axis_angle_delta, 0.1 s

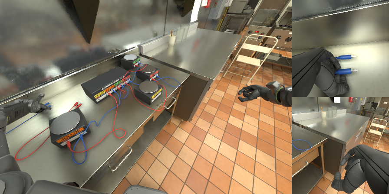R 560 -358 209, 20 51 -84, 94 -34 2, 10, tips 14 24 91, 14 56 92, 5 37 62, -8 34 55, -18 33 50. L 464 756 -2, 45 -9 -89, -9 -99 5, 10, tips 14 -23 91, 15 -55 91, 6 -37 62, -8 -34 55, -18 -33 50. Base. Head 10 45. Camera 133 14 563, 70 12 -71, 17 -98 0

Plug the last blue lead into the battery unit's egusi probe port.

right position: 0.0 0.0 0.0; gripper: 1.0; thumb: 0.0 0.0 0.0; index: 0.0 0.1 0.0; middle: 0.0 0.0 0.0; ring: 0.0 0.0 0.0; little: 0.0 0.0 0.0
left position: 0.0 0.0 0.0; rotation: -0.13 0.04 -0.99 0.5; gripper: 0.4; thumb: 0.0 -0.5 0.0; index: 0.0 0.4 0.1; middle: 0.0 0.0 0.0; ring: 0.0 0.0 0.0; little: 0.0 0.0 -0.1
base: 0.0 0.0 0.0
head: -0.1 0.0
